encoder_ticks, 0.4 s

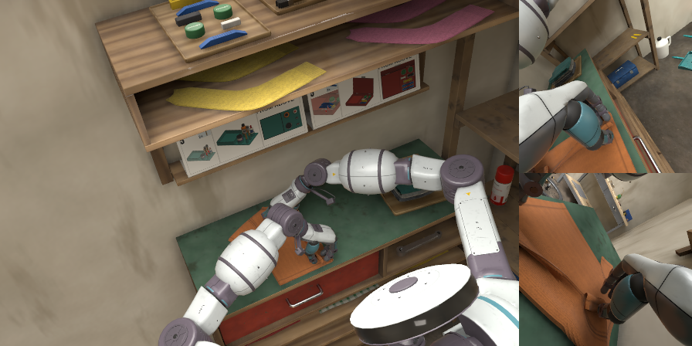R joints 135 35 -107 82 -52 36 105, 908 -37 877, 44 12 -89, -9 99 9, 22, tips 21 37 153, 30 79 155, 6 79 155. L joints 112 30 -72 105 90 -72 -23, 677 -72 871, 7 7 -99, 5 100 8, 20, tips 21 -38 153, 30 -79 155, 6 -78 155. Torso joints 286. Base. Camera -249 397 2185, 71 -24 -66, -43 -89 -14
3582,2448,833,2978,1453,2460,3239,22,21,37,153,30,79,155,6,79,155,3326,2392,1230,3240,3073,1229,1786,20,21,-38,153,30,-79,155,6,-78,155,286,0,0,2048

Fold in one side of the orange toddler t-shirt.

3571,2433,843,2970,1467,2447,3254,22,21,37,153,30,79,155,6,79,155,3325,2409,1234,3248,3077,1221,1776,21,21,-37,153,30,-78,155,6,-78,155,286,0,0,2048
